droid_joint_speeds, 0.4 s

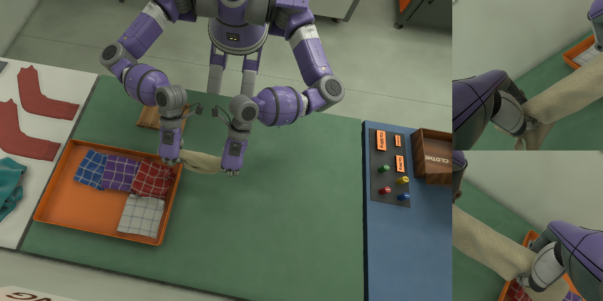R joints 100 34 -65 102 42 -84 60, 603 -86 172, 7 3 -100, 100 0 7, 7, tips 15 26 124, 23 48 125, 5 47 126, -12 46 121. L joints 102 34 -69 102 43 -83 64, 602 79 173, 8 -4 -100, -100 -1 -8, 1, tips 17 -35 124, 20 -53 126, 3 -49 127, -13 -47 122. Torso joints 400. Base. Camera 864 110 971, -37 -5 -93, -18 98 2

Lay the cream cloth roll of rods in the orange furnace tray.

[0.00, -0.01, 0.00, -0.01, 0.00, 0.00, 0.00, 1.00, 0.000, 0.000, 0.000, 0.000, 0.000, 0.000, 0.000, 0.000, 0.000, 0.000, 0.000, 0.000, 0.00, 0.00, 0.00, 0.00, 0.00, 0.01, 0.00, 1.00, 0.000, 0.000, 0.000, 0.000, 0.000, 0.000, 0.000, 0.000, 0.000, 0.000, 0.000, 0.000, 0.000, 0.005, -0.036, 0.000]
